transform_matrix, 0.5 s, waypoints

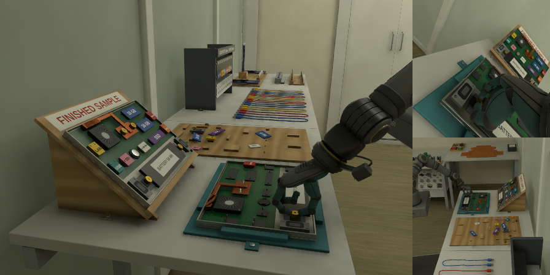R 494 292 786, 0 0 -100, 98 -17 0, 4, tips 15 26 91, 16 49 92, 6 38 59. Base. Camera 622 885 1124, 6 -95 -30, -100 -6 -1
matrix: 0.174 0.985 0.001 0.494 0.985 -0.174 0.000 0.292 0.000 0.001 -1.000 0.786; gripper: 0.004; thumb: 0.015 0.026 0.091; index: 0.016 0.049 0.092; middle: 0.006 0.038 0.059
base: 0.000 0.000 0.000

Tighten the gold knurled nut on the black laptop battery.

matrix: 0.174 0.985 0.000 0.494 0.985 -0.174 0.000 0.293 0.000 0.000 -1.000 0.785; gripper: 0.008; thumb: 0.006 0.025 0.090; index: 0.023 0.051 0.091; middle: 0.006 0.038 0.058
